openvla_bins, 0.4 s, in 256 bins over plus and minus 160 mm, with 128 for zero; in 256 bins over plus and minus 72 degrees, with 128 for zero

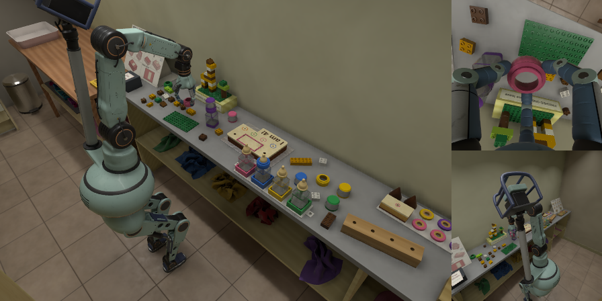R -187 -251 1544, 4 73 68, -55 -55 63, 48, tips 0 -32 146, 28 16 146, -28 16 146. Base. Camera 1001, -5 -74 -67

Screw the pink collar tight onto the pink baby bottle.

173 158 75 127 115 116 61 128 128 128 128 128 128 128 128 128 128 128 128
